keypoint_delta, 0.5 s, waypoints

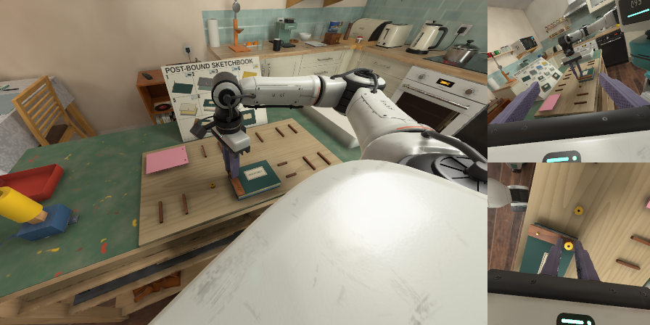R -39 403 352, 0 100 0, -56 0 83, 27. L -398 211 45, 74 7 67, 63 27 -73, 128. Base. Head -45 46. Camera 462, 0 72 69, 100 0 0

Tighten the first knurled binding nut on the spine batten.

R501500499519501546479500457 L500500500500501500500501500 B500500500 E501500
